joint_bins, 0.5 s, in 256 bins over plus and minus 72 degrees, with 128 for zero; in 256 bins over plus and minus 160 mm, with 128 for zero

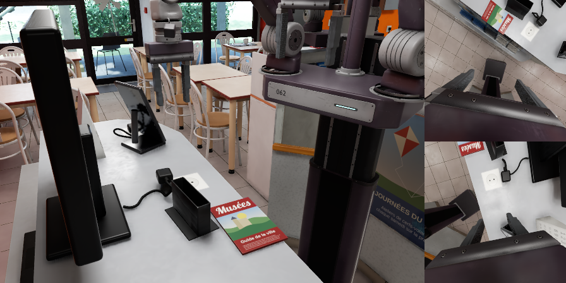R joints 7 34 81 5 65 -78, 493 -225 177, 3 7 -100, 93 -36 0, 61. L joints -26 5 95 0 80 26, 340 53 301, 0 0 -100, 0 -100 0, 110. Torso joints 924. Camera 1001 427 434, -64 -64 -42, -71 71 -1

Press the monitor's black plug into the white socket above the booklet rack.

120 163 85 141 131 135 148 128 128 128 128 128 128 255 128
